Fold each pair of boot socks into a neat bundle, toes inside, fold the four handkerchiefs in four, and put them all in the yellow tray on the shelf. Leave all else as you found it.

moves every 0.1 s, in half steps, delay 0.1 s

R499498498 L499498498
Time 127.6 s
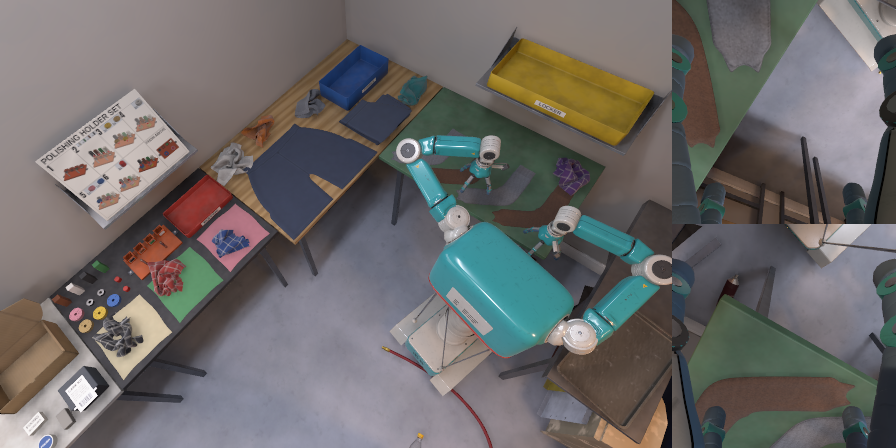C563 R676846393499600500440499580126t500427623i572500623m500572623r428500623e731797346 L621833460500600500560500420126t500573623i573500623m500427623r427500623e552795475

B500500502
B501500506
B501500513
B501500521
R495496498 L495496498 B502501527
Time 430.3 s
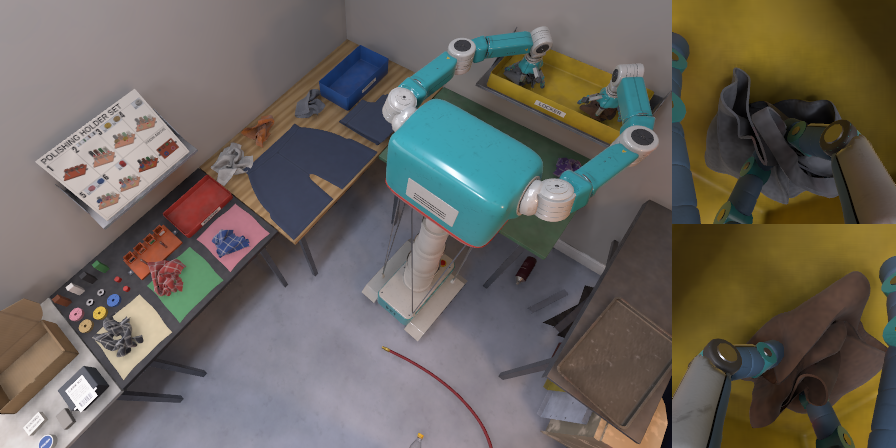C563 R733785502516597519564475573007t500492622i575500622m500512623r425500622e704735422 L676785551517597519436525427002t500505622i575500622m500490622r416500618e596735530

hold
hold
hold
hold
hold
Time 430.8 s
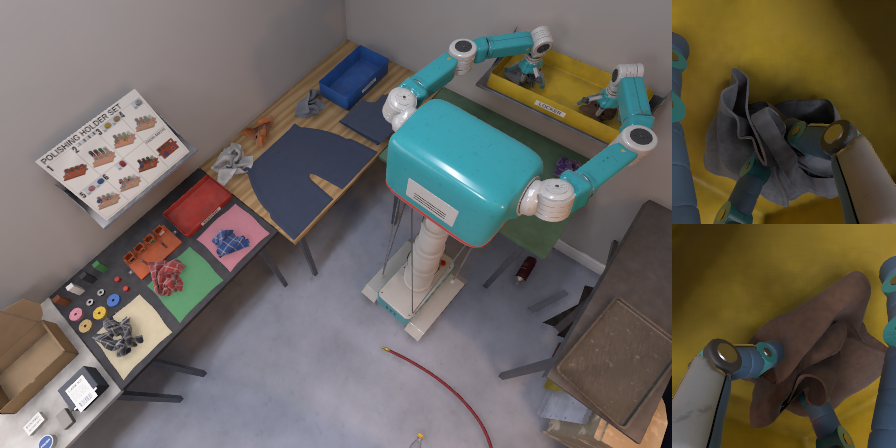C563 R733785502516597518564476573007t500492622i575500622m500512623r425500622e703735422 L676785551516597518436524427002t500505622i575500622m500490622r416500618e596735529

Rt500519486i502500499m500468475r498500499 Lt500480485i502500499m500529478r498500499
Rt500506494i510500495m500483488r492500496 Lt500494494i510500494m500514490r496500497
Rt500491500i517500490m500503498r484500491 Lt500511499i514500492m500495499r491500493
Rt500487501i515500490m500511500 Lt500516501i518500488m500487501r492500494
Rt500487501i512500491m500513501r489500493 Lt500516501m500484502r493500494
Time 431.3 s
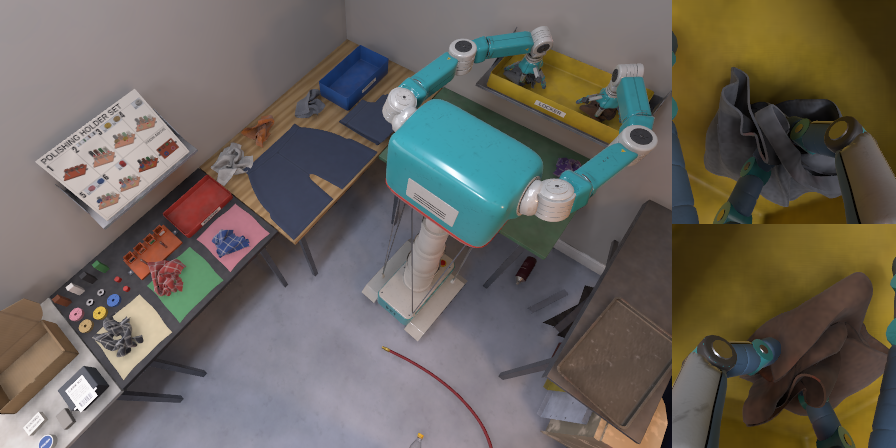C563 R733785502516597518564476573008t500489622i581500619m500511622r420500619e703735422 L676785551516597518436524427003t500507622i580500619m500491621r414500617e596735529

Rt500491501m500511501r492500494 Lt500510501i508500494m500489502r494500495
Rt500498501i505500495m500504501 Lt500503500m500496501r497500497
Rt500501500i502500498 Lt500499500
Rt500502500i502500498 Lt500497499m500504499
Ri503500497m500499500 Lt500493497i498500502m500510496r502500502
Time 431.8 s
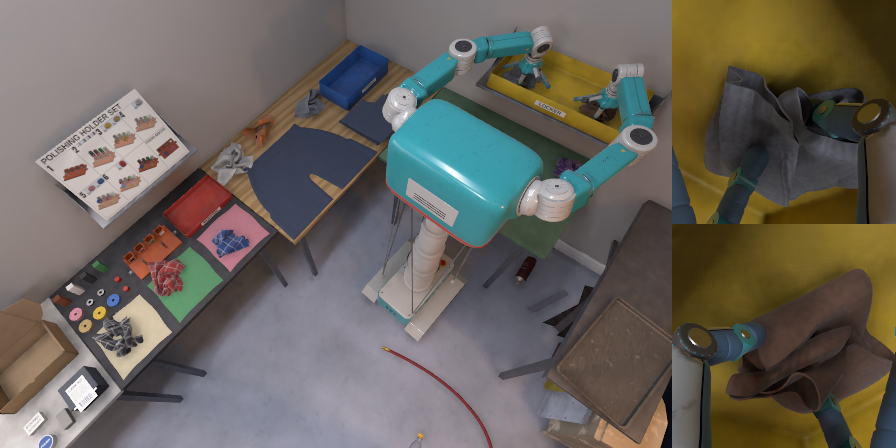C563 R733785502516597518564476573034t500476623i594500610m500524623r404500609e703735422 L676785551516597518436524427033t500524623i596500608m500477623r405500609e596735529

Lt500491496i494500505m500513494r505500504
Lt500502501i500500499m500497501r499500499
Li502500498
hold
Lt500502501
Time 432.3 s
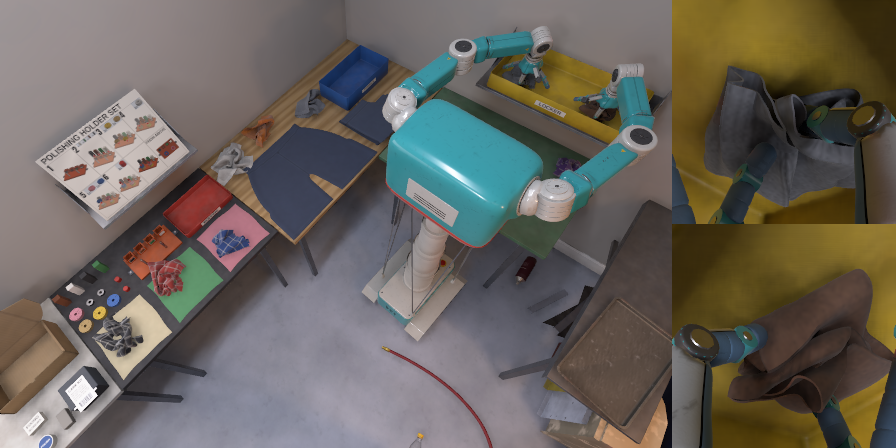C563 R733785502516597518564476573032t500477623i594500610m500523623r404500609e703735422 L676785551516597518436524427022t500519621i593500611m500484621r406500610e596735529

Lm500498501
hold
hold
R496496497 L496496496
R494496496496500502500 L493494495499500503500
R491494491494500505500 L489492492495500507500
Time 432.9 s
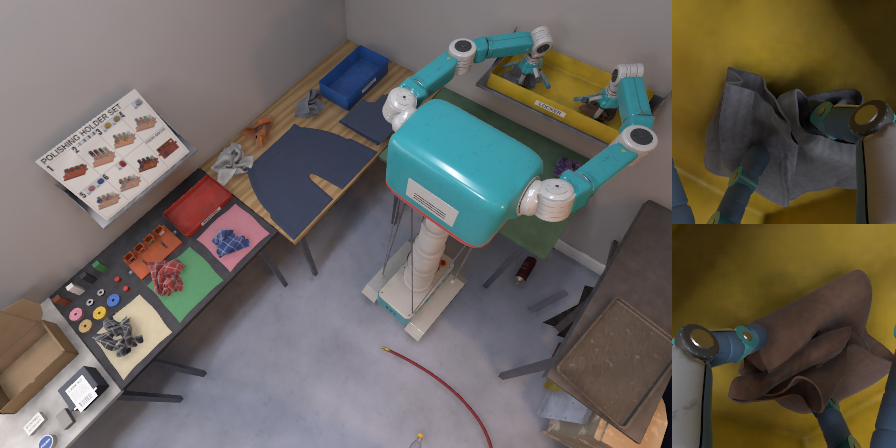C563 R733785502516597518564476573032t500477623i594500610m500523623r404500609e703735422 L676785551516597518436524427032t500523623i596500608m500477623r404500608e596735529

R487488488490500507500 L489488488493500508500
R492476488 L491478487494500505500
R492468493 L493468490498500501500
R495462494502500499500 L496460496
R496462497504502498500 L496460497503500496500
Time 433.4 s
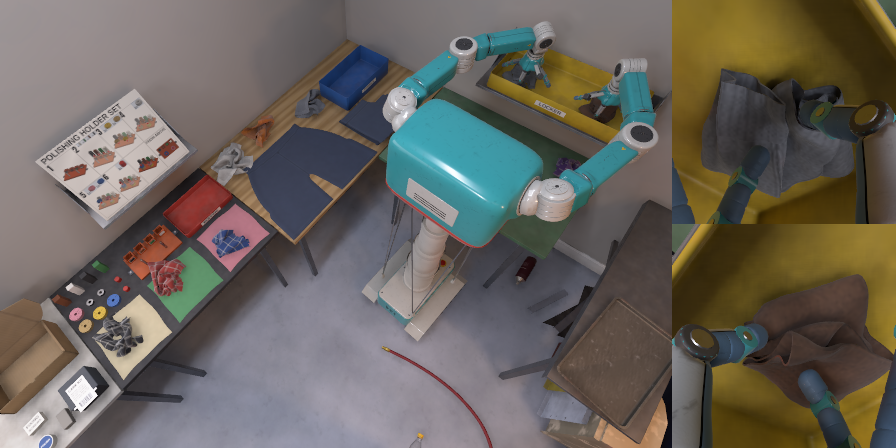C563 R730780499512598513564482574032t500477623i594500610m500523623r404500609e703733423 L674780549512598514435518426032t500523623i596500608m500477623r404500608e597733529

R499462498505500497500 L497462499504498496500
R497462499 L497462499
R498462496503500496500 L498462496504500498500
R497464495503502496500 L498464496504500498500
R496468496503500496500 L496468497503500496500
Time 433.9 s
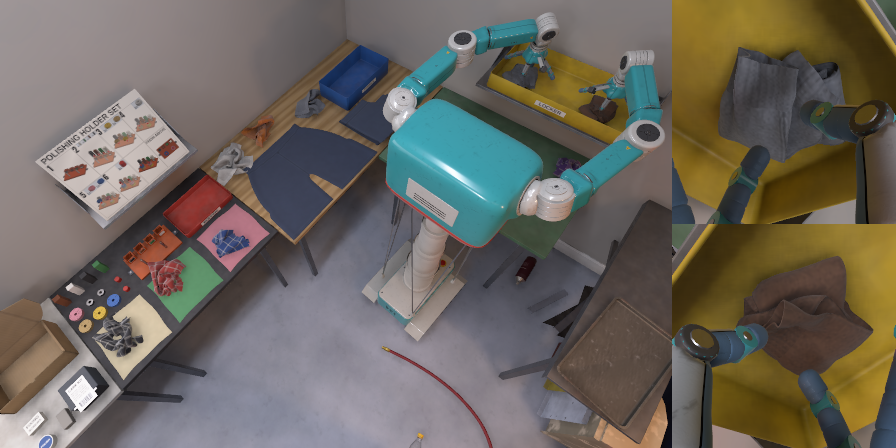C563 R730771499515598516564478573032t500477623i594500610m500523623r404500609e703729421 L674771548514597517436522426032t500523623i596500608m500477623r404500608e595728530

R496474497504500498500 L496474497503500496500
R497482499 L496482497
R499488498 L498488496
hold
hold
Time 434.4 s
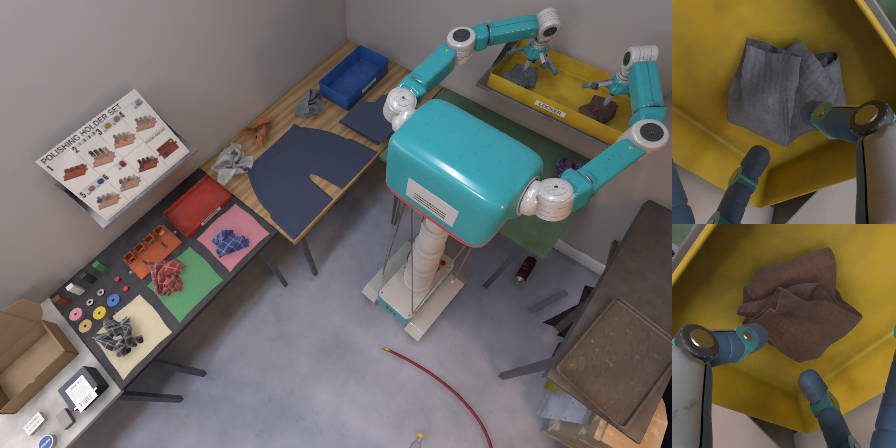C563 R730766499516597518564476573032t500477623i594500610m500523623r404500609e704726420 L673766548516597519436524427032t500523623i596500608m500477623r404500608e594725530

hold
R495490494 L494492496t500504500m500496500
R490484489 L489484492500498500500t500513500m500487500
R485474483e508478485 L480474488498492501500t500520500m500480500
R478464475498500501500e509476478 L471464483498490501500t500525500m500475500
R471454465 L461456480498486501500t500526500m500473500e473486522
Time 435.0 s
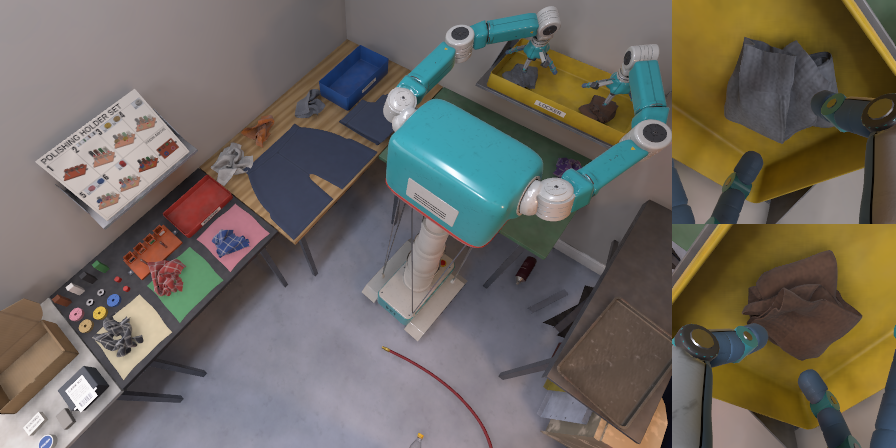C563 R729764497516597518564476573032t500477623i594500610m500523623r404500609e705724418 L671763547515597518438524425054t500535623i596500608m500467624r404500608e592723532

R464454460496498502500 L452454475496484502500t500522500m500474499
R463460458495496503500 L445458476495482503500
R463470458495496503500 L442464478495480503500t500509499
R463474458496494504500 L436470483495480503500
R463474458496492504500 L431470488495480503500t500503500e449480528
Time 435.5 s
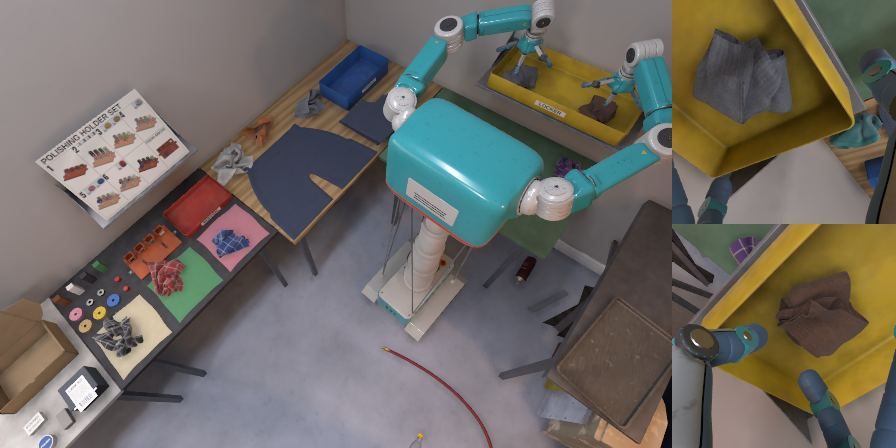C563 R720753487514598515563480575032t500477623i594500610m500523623r404500609e708719409 L659753541511598517450520416117t500565623i596500608m500435623r404500608e583719539

R461478459496492504500 L427472492494478501500t500500501m500499500e442470527
R461480459495492503500 L425472493494478501500t500499500e436464523
R461482457495492503500 L421476495495478503500e432466521
R461484459496492504500 L419478496495480503500e434476520
R463486458496494504500 L419482496494480501500e434488520
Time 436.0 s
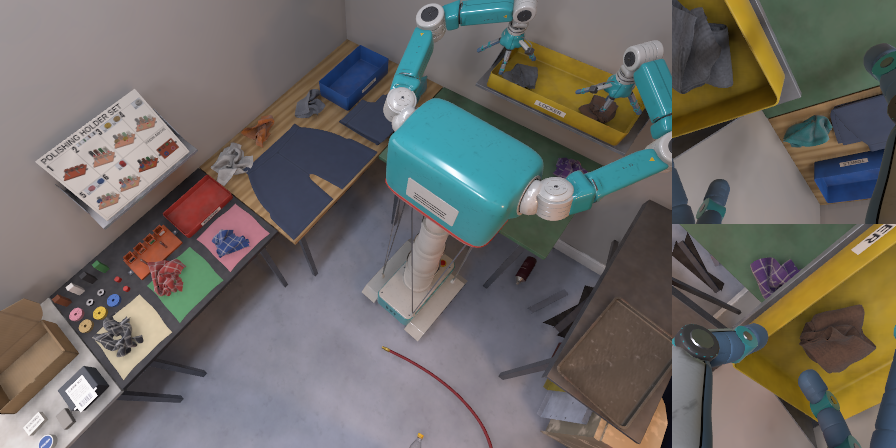C563 R710748477510599512557485580032t500477623i594500610m500523623r404500609e710717401 L639747539506599514468515407120t500567623i596500608m500433623r404500608e567711545

R463488458496494504500 L419484496494480501500e428482514
R461490459495492503500 L419486496495478503500e428474507
R460494460495492503500 L421490495495478503500e429482506
R461494459495492503500 L422494492494478501500e429492506
R461498459496490504500e501486470 L422496492494476501500
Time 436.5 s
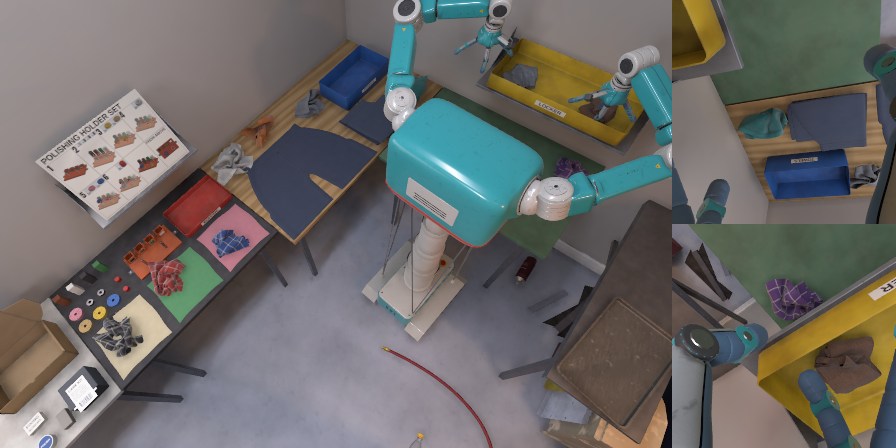C563 R700746466506599508552490585032t500477623i594500610m500523623r404500609e711715394 L617744538502599510486510401120t500567623i596500608m500433623r404500608e548706549

R460498460496490504500e497476468 L422496492494476501500
R459498458495490503500 L424496491496474500500
R459498458495490503500 L423496489496474500500
R457496459495490503500 L424496491495474498500
R458498461495490503500 L426498490493476499500
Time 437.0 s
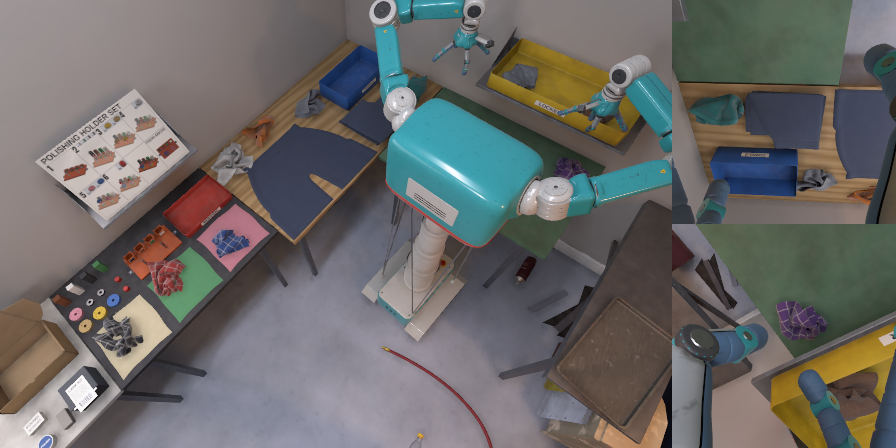C563 R689746455503600504544495590032t500477623i594500610m500523623r404500609e711712387 L597743536500600505510505401120t500567623i596500608m500433623r404500608e528706549

R461498463495490503500 L428498491494476501500
R466498468496492502500 L437496491496480500500
R473498473496494502500 L450496494497484499500
R482496482 L466498495498488501500
R488496490498498501500 L480498496498494501500
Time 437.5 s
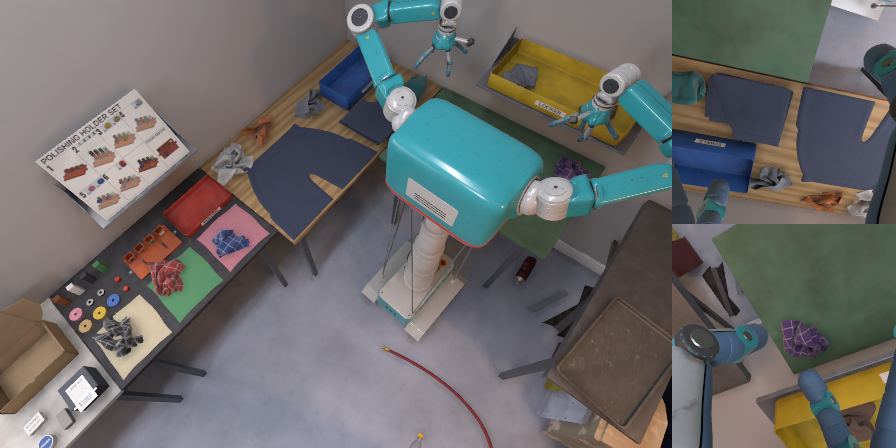C563 R680746446501600501537499593032t500477623i594500610m500523623r404500609e711711383 L579743534501600501529501404120t500567623i596500608m500433623r404500608e510706544

R496498496
L497498499
hold
hold
hold
R497498499
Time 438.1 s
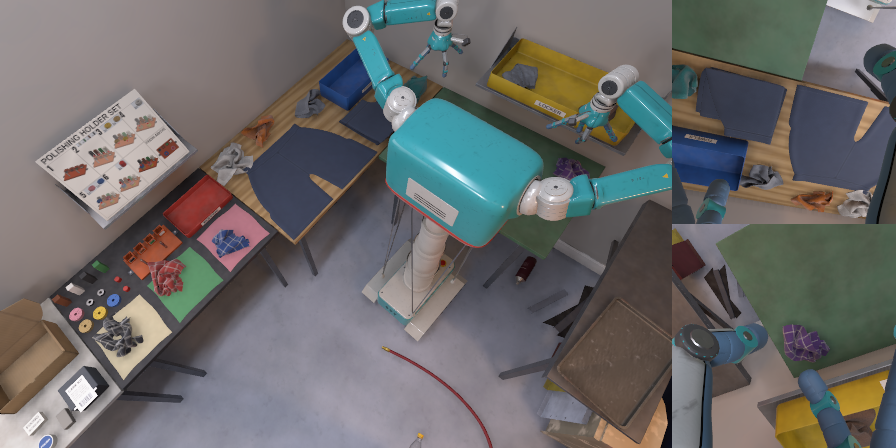C563 R678746445501600500536500593032t500477623i594500610m500523623r404500609e711710383 L577744534500600500532500405120t500567623i596500608m500433623r404500608e507707543

hold
L500498500
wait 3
L496498500500496500500
L490496503501492502500
L480496505499488503500
L471496510500482504500
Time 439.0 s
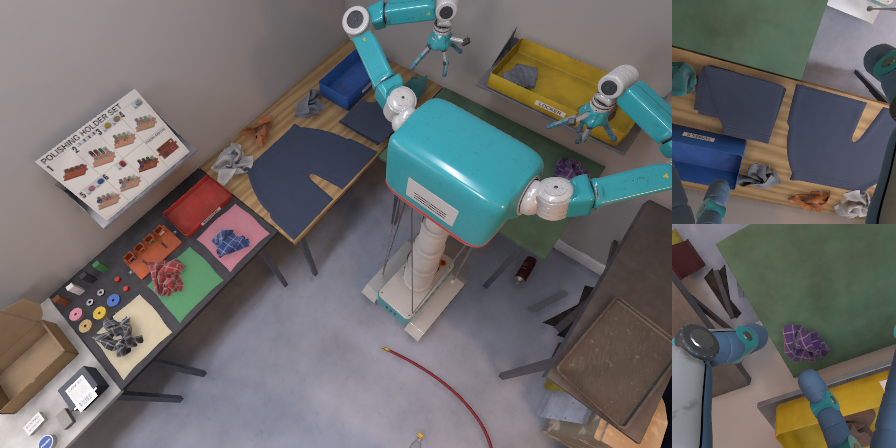C563 R678746445501600500536500593032t500477623i594500610m500523623r404500609e711710383 L576744534500600500534500406120t500567623i596500608m500433623r404500608e507707543

L462496514501474506500
L457494517501470506500
L453494517499466507500
L451494518499466507500
L452494520500466509500
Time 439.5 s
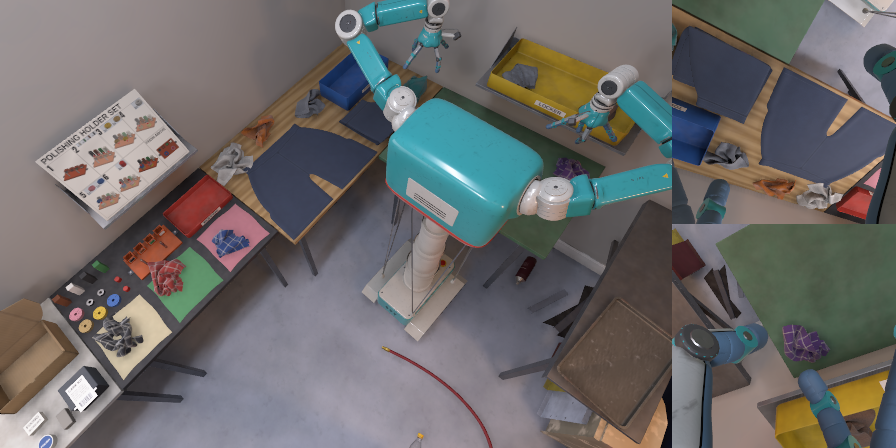C563 R678746445501600500536500593032t500477623i594500610m500523623r404500609e711710383 L566743538495600499556502417120t500567623i596500608m500433623r404500608e500708539

L452494520500466509500
L451494518500466509500
L451494518500466509500
L452494520499466507500
L452494520499466507500
